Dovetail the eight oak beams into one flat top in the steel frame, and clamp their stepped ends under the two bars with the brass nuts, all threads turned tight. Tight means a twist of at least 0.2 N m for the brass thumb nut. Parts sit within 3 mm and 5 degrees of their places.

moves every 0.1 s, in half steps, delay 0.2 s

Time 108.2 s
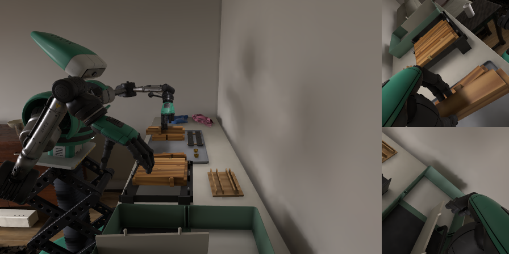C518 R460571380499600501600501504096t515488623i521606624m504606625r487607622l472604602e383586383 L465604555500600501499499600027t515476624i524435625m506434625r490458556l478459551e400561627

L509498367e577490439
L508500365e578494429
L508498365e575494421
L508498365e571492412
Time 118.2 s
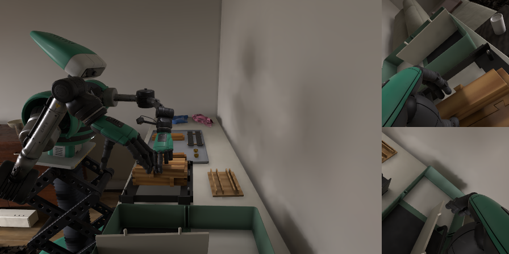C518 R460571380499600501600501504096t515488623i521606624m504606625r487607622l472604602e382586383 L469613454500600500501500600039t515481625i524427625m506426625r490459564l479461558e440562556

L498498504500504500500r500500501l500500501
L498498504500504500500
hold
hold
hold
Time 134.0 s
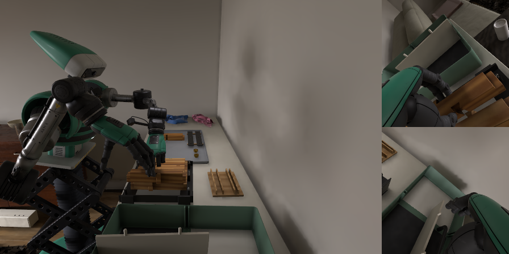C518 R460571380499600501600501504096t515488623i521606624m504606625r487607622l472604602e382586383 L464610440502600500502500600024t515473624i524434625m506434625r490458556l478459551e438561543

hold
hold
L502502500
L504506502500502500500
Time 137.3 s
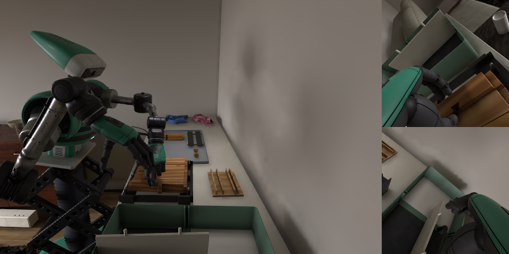C518 R460571380499600501600501504096t515488623i521606624m504606625r487607622l472604602e382586383 L465619440506600500502500600033t515477624i524429625m506428625r490458557l478459552e438565544

Lm500501500l500500502
Lr500500502l500500502
Lr500500502
hold
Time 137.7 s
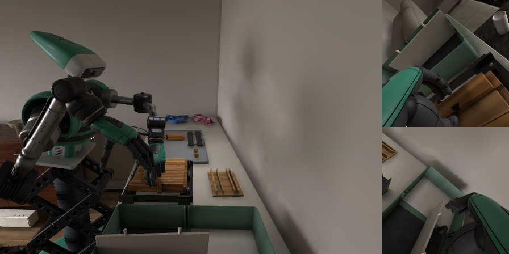C518 R460571380499600501600501504096t515488623i521606624m504606625r487607622l472604602e382586383 L465619440506600500502500600035t515478624i524428625m506428625r490460565l478461558e438565544

L500500502t500504501l501500502
L500486502
L500470502t500503501e502480502
L500458500t500499500e500474502
L498458500t500497499e500478502
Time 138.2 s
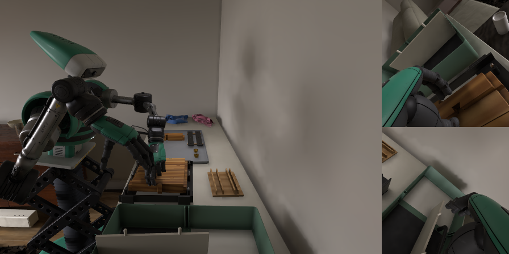C518 R460571380499600501600501504096t515488623i521606624m504606625r487607622l472604602e383586383 L465616441506600500502500600038t515482625i524428625m506428625r490460566l479461559e438564545

L498472500
L500490500
hold
hold
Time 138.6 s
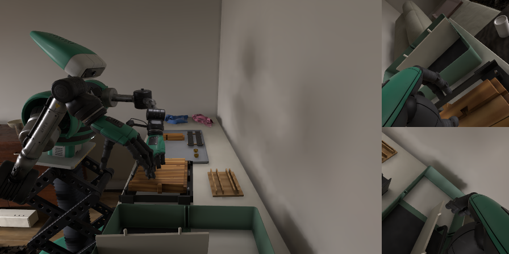C518 R460571380499600501600501504096t515488623i521606624m504606625r487607622l472604602e382586383 L465611441506600500502500600035t515479624i524428625m506428625r490460566l479461560e438561545

B500500499
B499498491
B498494474
B496490457
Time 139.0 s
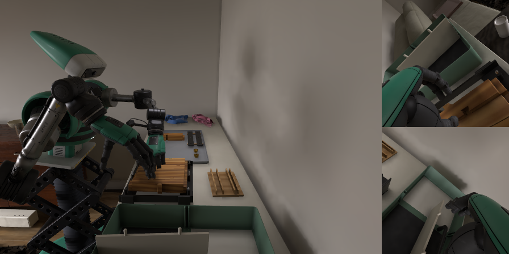C518 R460571380499600501600501503096t515488623i521606624m504606625r487607622l472604602e382586383 L464611440506600499502500600035t515479624i524428625m506428625r490460566l479461560e438561545

B494487446
B494487443
B495488449
B497492464
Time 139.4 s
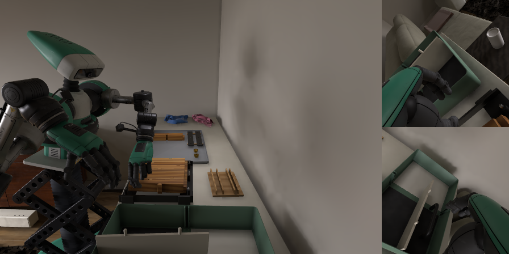C518 R440571362499600501600501490096t515488623i521606624m504606625r487607622l472604602e367586377 L453611422506600499516500599035t515479624i524428625m506428625r490460566l479461560e441561531

B498496483
hold
hold
hold
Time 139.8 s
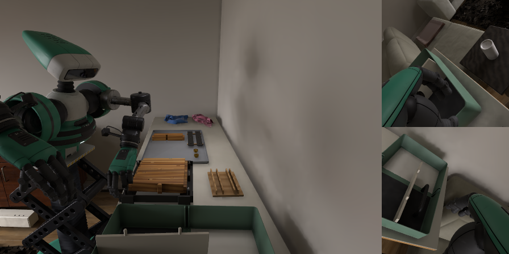C518 R426571352500600501598501482096t515488623i521606624m504606625r487607622l472604602e352586373 L444611411506600499524500597035t515479624i524428625m506428625r490459566l479461560e442561518

hold
L500500527500488500500t500503500i500497500m500496500
L504500560500472500500t500506500i500494500m500494500e527496567
L509498594500456500500e532488601
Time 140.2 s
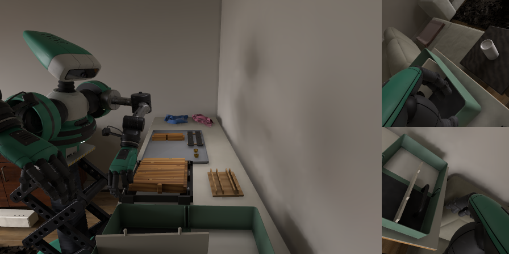C518 R426571352499600501598501482096t515488623i521606624m504606625r487607622l472604602e352586373 L444611411506600498523500597035t515479624i524428625m506428625r490459566l479461560e442561518

L509498615501446502500e526472616
L508498625501442502500e516462623
L507500628501440502500e505468616
L509500629501438502500e496478606
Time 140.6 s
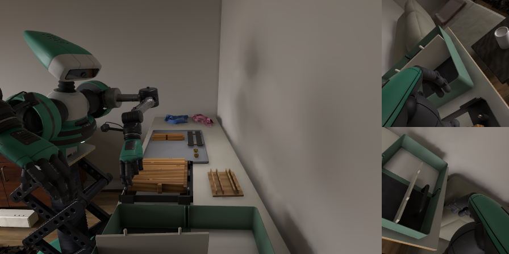C518 R427571353499600501598501482096t515488623i521606624m504606625r487607622l472604602e352586373 L447611435506600500485501599047t515484624i524422625m506423625r490459566l479461560e448555544

L514500630501436502500e488484602
L519500628501434502500e482488596
L526502628501434502500e476494589
L532500626503434503500e472496584
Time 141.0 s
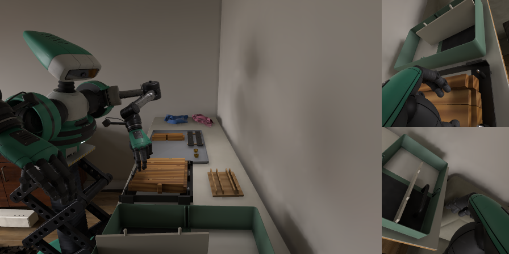C518 R427571353499600501598501482096t515488623i521606624m504606625r487607622l472604602e352586373 L449611459504600501447502585047t515484624i524422625m506423625r490459566l479461560e447552562

L539500624503432503500e469498575
L549500621503432501500e467500569
L556500619503434501500e465502563
L558500618501436502500e462504560
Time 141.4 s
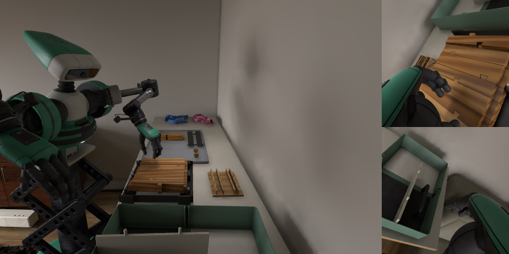C518 R426571353499600501598501482096t515488623i521606624m504606625r487607622l472604602e352586373 L457611485502600502413501550047t515484624i524422625m506423625r490459566l479461560e442552580

L554500619501438502500e461506554
L545500624503440501500e457508556
L538500626503442501500e452510555
L530500629502444499500e447510552
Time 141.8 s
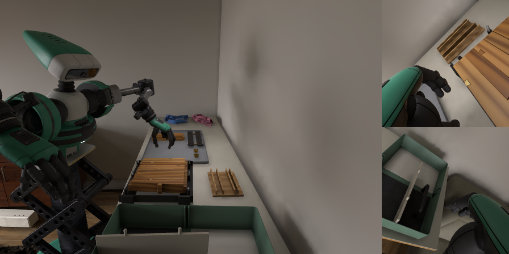C518 R427571353499600501598501482096t515488623i521606624m504606625r487607622l472604602e352586373 L468611510500600501400500506047t515484624i524422625m506423625r490459566l479461560e433553595

L523500631500446500500e441514552
L514500632500448500500e435512552
L504502631501448502500
L495500631503448501500
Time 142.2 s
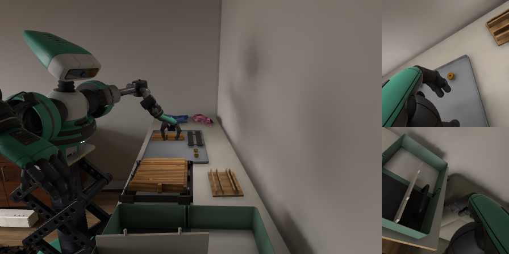C518 R426571353499600501598501482096t515488623i521606624m504606625r487607622l472604602e352586373 L474611537500600501406500467047t515484624i524422625m506423625r490459566l479461560e422555607

L487502632503448501500
L478500631501446502500
L471500629501444502500
L462502625501444502500
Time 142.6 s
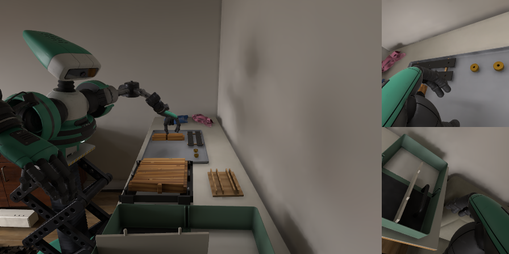C518 R427571353499600501598501482096t515488623i521606624m504606625r487607622l472604602e352586373 L473611564500600500424500434047t515484624i524422625m506423625r490459566l479461560e407559617

L455504623501442502500
L457516623500442500500e434518510
L465530620500442500500e445518505
L479552612501446502500e467514502
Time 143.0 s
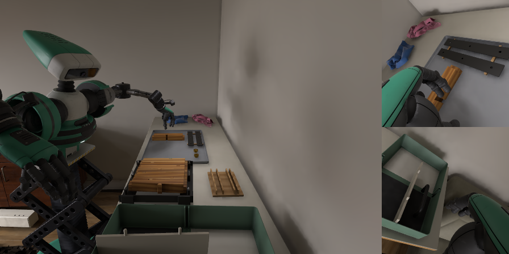C518 R426571353499600501598501482096t515488623i521606624m504606625r487607622l472604602e352586373 L464612593500600499462499407047t515484624i524422625m506423625r490459566l479461560e387563623

L492562601501452502500e489504499
L498564580503462501500e503500497
L502550558502472499500e510500497
L503528530
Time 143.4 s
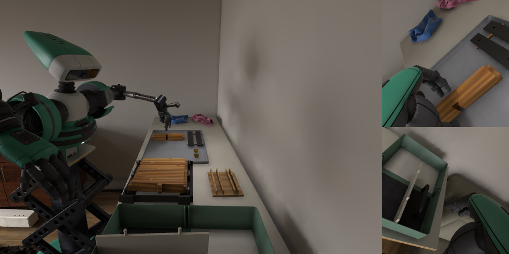C518 R427571353499600501598501482096t515488623i521606624m504606625r487607622l472604602e352586372 L462622613500600499493499400047t515484624i524422625m506423625r490459566l479461560e382564623

L501508510500496500500
L500500500
hold
L499502498
L501516497
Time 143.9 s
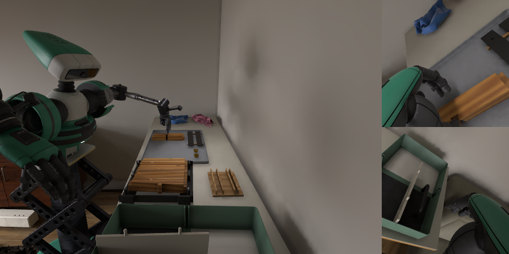C518 R427571353499600501598501482096t515488623i521606624m504606625r487607622l472604602e352586373 L462628618500600499503499400047t515484624i524422625m506423625r490459566l479461560e384564623

L502530499
L502536499
L502532499
L500520500
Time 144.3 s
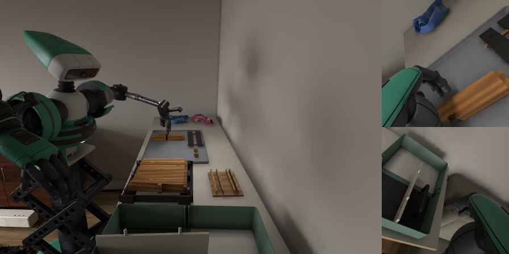C518 R426571353499600501598501482096t515488623i521606624m504606625r487607622l472604602e352586373 L462631618500600499502499400047t515484624i524422625m506423625r490459566l479461560e385564623

hold
hold
L500498500
Lt500496500i500503500m500502500
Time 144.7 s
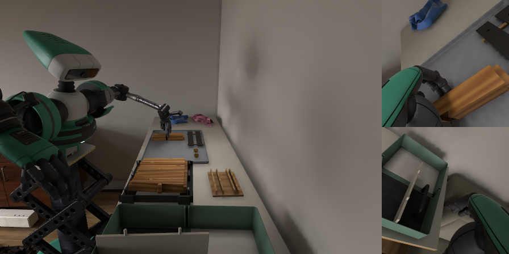C518 R427571353499600501598501482096t515488623i521606624m504606625r487607622l472604602e352586373 L462636618500600500502500400047t515484624i524422625m506423625r490459566l479461560e386564623

Lt500494500i500505500m500505500
Li500505500
Lt500496500i500506500m500505500
Lt500497500i500506500m500500501
Lt500497500i500501500m500499500
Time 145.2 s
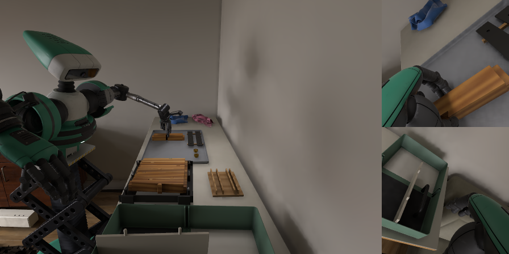C518 R427571353499600501598501482096t515488623i521606624m504606625r487607622l472604602e352586373 L462635618500600499502499400037t515479624i524426626m506427625r490459566l479461560e386564623

Lt500494499i499503499m500503499l500500499
Lt501487497i499507498m500507497r500500497l500500498
Lt502481495i498511497m500510497l500500497
Li499510498
Lt502481495i499511498m499509498r500500497l501499497
hold
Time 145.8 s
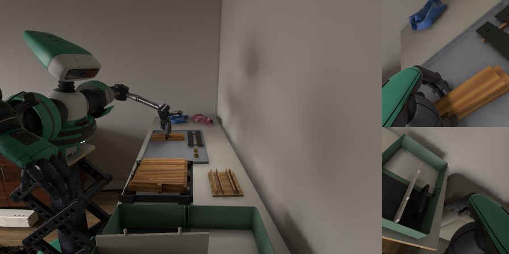C518 R427571353499600501598501482096t515488623i521606624m504606625r487607622l472604602e352586373 L462635618500600499502499400033t515477624i524429625m507429625r491460563l479461557e386564623

Lr499500497l501499498
L500494500r499500497l500500498
L500470500
L499438496r500499497l500500498
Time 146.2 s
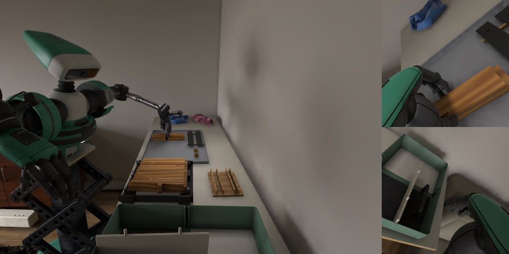C518 R427571353499600501598501482096t515488623i521606624m504606625r487607622l472604602e352586373 L462635618500600500502500400033t515477624i524429625m506429625r490460560l479460555e386564623

L500408479502510499500
L501392456502522499500
L504394427500536500500t501481495r500499499l500499499
L510410407500546500500
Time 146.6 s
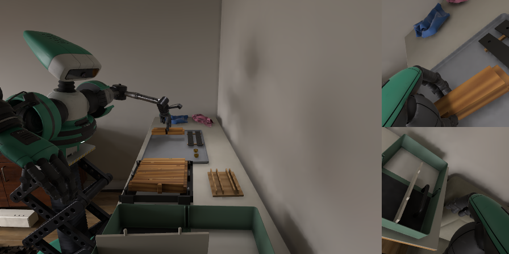C518 R427571353499600501598501482096t515488623i521606624m504606625r487607622l472604602e352586373 L463621615500600500497500400033t515477624i524429626m506429625r490459557l479460552e384564623

L521436393501554502500
L529460386501556502500r500499499l500499499
L537482384500558500500
L539492383500558500500
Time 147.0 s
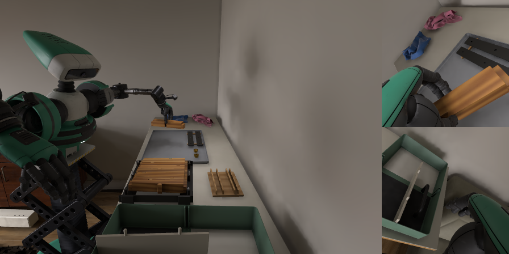C518 R426571353499600501598501482096t515488623i521606624m504606625r487607622l472604602e352586373 L465605595500600500464500407033t515477624i524429626m506429625r490458557l478459552e386562623

L535498380498558501500
L530498377498558501500e567482479
L525498375499558498500e567478473
L520498372499558498500e566476469
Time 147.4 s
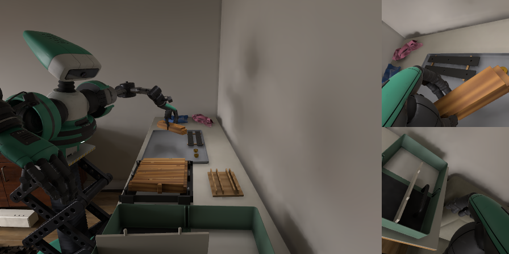C518 R427571353499600501598501482096t515488623i521606624m504606625r487607622l472604602e352586373 L473604570499600500429500430033t515477624i524429626m506429625r490458556l478458551e399560620

L512500371498560501500
L504498373498560501500
L494498376497558499500
L487498378499558498500
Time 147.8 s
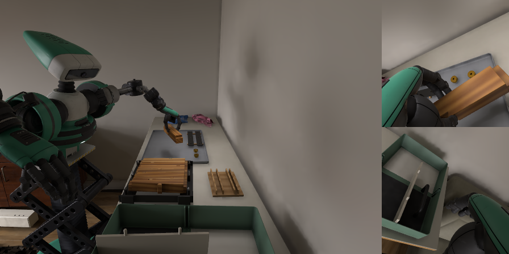C518 R427571353499600501598501482096t515488623i521606624m504606625r487607622l472604602e352586373 L476603543499600501406500466033t515477624i524429626m506429625r490458556l478458551e413555613

L482498382500558500500e549484457
L478498383498558501500e546482454
L480498385497558499500
L481500386498558501500
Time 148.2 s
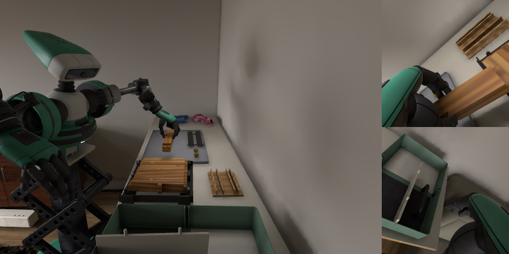C518 R427571353499600501598501482096t515488623i521606624m504606625r487607622l472604602e352586373 L472603518500600502400499508033t515477624i524429626m506429625r490458556l478458551e425553604

L485498387498558501500
L490498388498558501500e543494438
L492498387497558499500e542496432
L496496386497558499500e540498427
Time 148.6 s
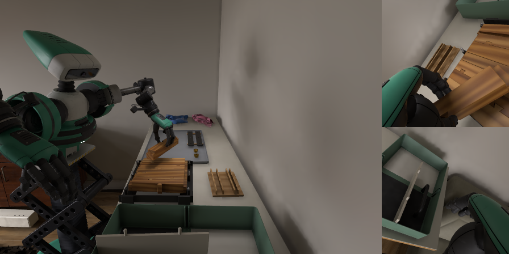C518 R427571353499600501598501482096t515488623i521606624m504606625r487607622l472604602e352586373 L468604491499600501415499553033t515477624i524429626m506429625r490458556l478458551e437551589

L499498385498558501500e538504421
L503498384498558501500e535506411
L507500382497558499500e531514404
L507506382497558499500e526520395
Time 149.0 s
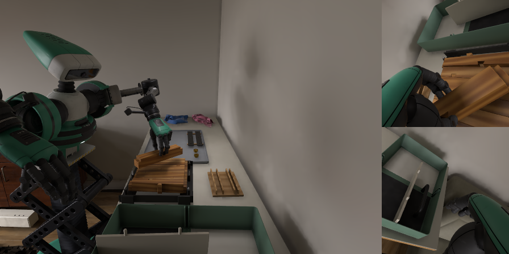C518 R427571353499600501598501482096t515488623i521606624m504606625r487607622l472604602e352586373 L467604470500600502440498580033t515477624i524429626m506429625r490458556l478458551e443550577

L506514381497558499500
L508522384497556499500
L507522401497546499500
L506520427497536499500
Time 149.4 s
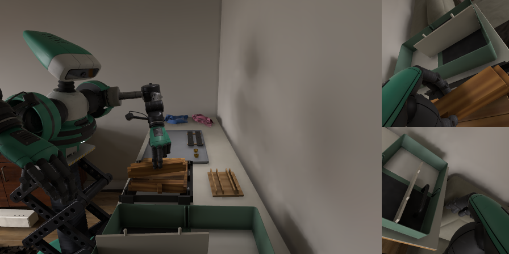C518 R427571353499600501598501482096t515488623i521606624m504606625r487607622l472604602e352586373 L467606445500600502479499598033t515477624i524429626m506429625r490458556l478458551e448554555

L504512459497520499500
hold
hold
hold
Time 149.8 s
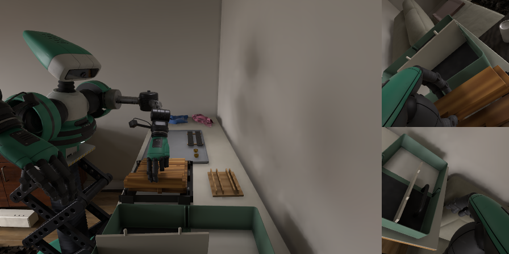C518 R427571352499600501598501482096t515488623i521606624m504606625r487607622l472604602e352586373 L468610431501600501501499600033t514477624i524429626m506429625r490458556l478458551e448562537

hold
hold
L492492513
L481484527
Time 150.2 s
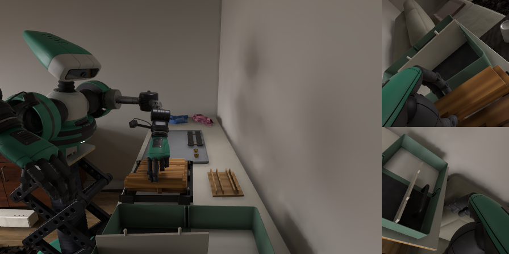C518 R427571353499600501598501482096t515488623i521606624m504606625r487607622l472604602e352586373 L468610432501600500501500600033t514477624i524429626m506429625r490458556l478458551e448562537

L472486538499500503500
L466494544e504490553
L465502542499498503500
L472504536
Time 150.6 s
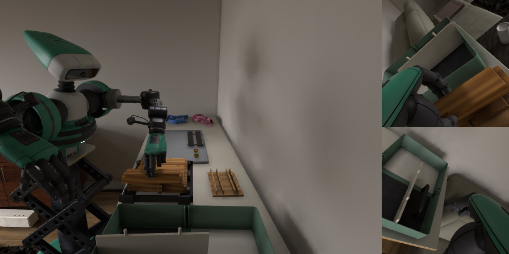C518 R427571353499600501598501482096t515488623i521606624m504606625r487607622l472604602e352586373 L463608439500600500500500600033t514477624i524429626m506429625r490458556l478458551e449560546

L484504522
L494500508
hold
hold
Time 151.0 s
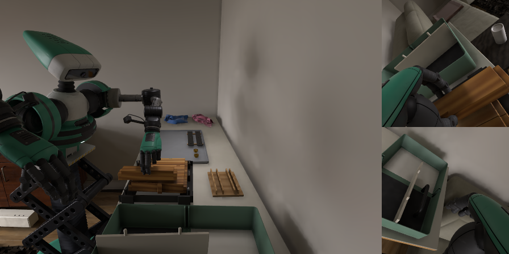C518 R427571353499600501598501482096t515488623i521606624m504606625r487607622l472604602e352586373 L459609444500600499500501600033t514477624i524429626m506429625r490458556l478458551e449560552

L500498500
L500502500
L500506500
L500508500
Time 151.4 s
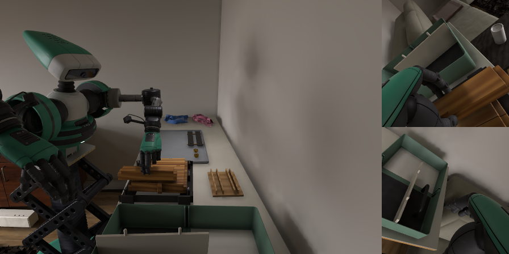C518 R427571353499600501598501482096t515488623i521606624m504606625r487607622l472604602e352586373 L459609444499600499500501600033t514477624i524429626m506429625r490458556l478458551e449560552

L500508500t503481495m500509497
L498508501
L498508501
L501508502
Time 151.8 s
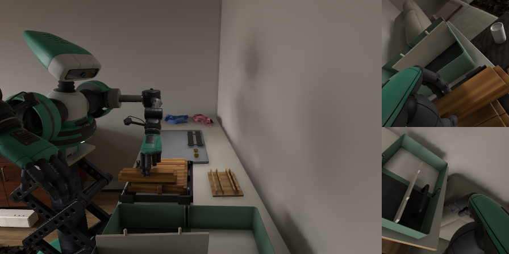C518 R427571353499600501598501482096t515488623i521606624m504606625r487607622l472604602e352586373 L459611444499600499500501600033t515477624i524429626m506429625r490458556l478458551e449561552

L501508502
L500504500
hold
hold
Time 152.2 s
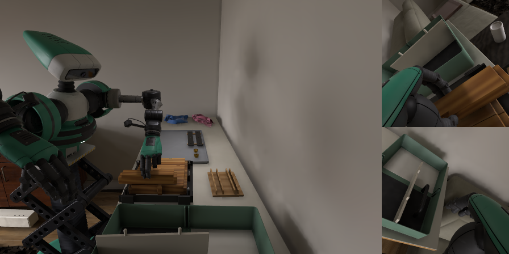C518 R427571353499600501598501482096t515488623i521606624m504606625r487607622l472604602e352586373 L459613444499600499500501600033t515477624i524429626m506429625r490458556l478458551e449562552

L505486494
L512476486
L524478469
L532490456498502501500
L537498453
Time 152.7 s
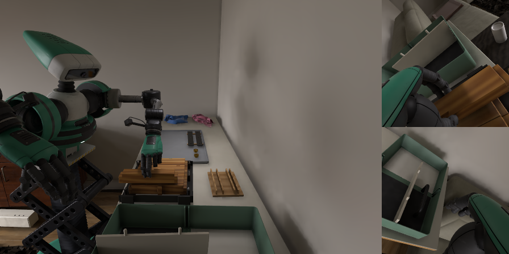C518 R427571353499600501598501482096t515488623i521606624m504606625r487607622l472604602e352586373 L461611442499600499499501600033t515477624i524429626m506429625r490458556l478458551e449562550

L535500458
L521498474e495494466
Le499492490
hold
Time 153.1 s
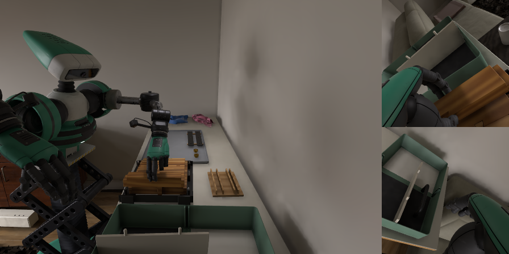C518 R427571353499600501598501482096t515488623i521606624m504606625r487607622l472604602e352586373 L468610433499600499501501600033t515477624i524429626m506429625r490458556l478458551e448563539

hold
hold
hold
Lt501481495
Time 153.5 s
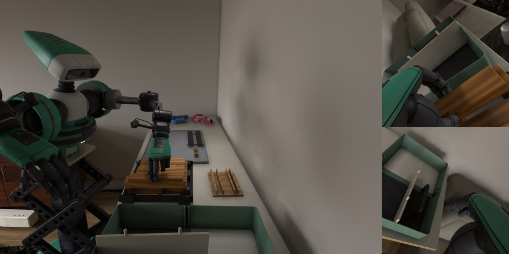C518 R427571353499600501598501482096t515488623i521606624m504606625r487607622l472604602e352586373 L469610432499600499500501600033t515477624i524429626m506429625r490458556l478458551e448562537

hold
hold
L498496501
hold
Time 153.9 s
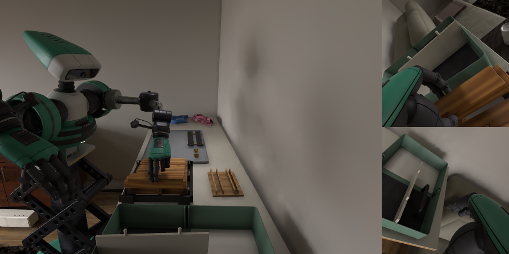C518 R427571353499600501598501482096t515488623i521606624m504606625r487607622l472604602e352586373 L469610432499600499500501600033t515477624i524429626m506429625r490458556l478458551e448562537

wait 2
L499500503
L498506501
L498510501502502499500
L500510500
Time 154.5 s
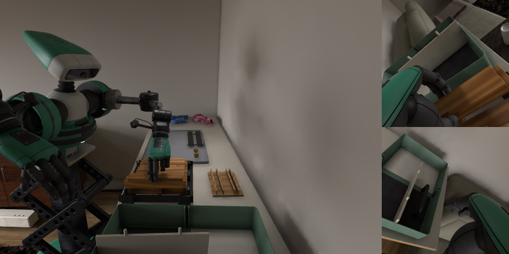C518 R427571353499600501598501482096t515488623i521606624m504606625r487607622l472604602e352586373 L468610432499600499500501600033t515477624i524429626m506429625r490458556l478458551e448562538

L500508500
L498508501
L498508501
L500510500
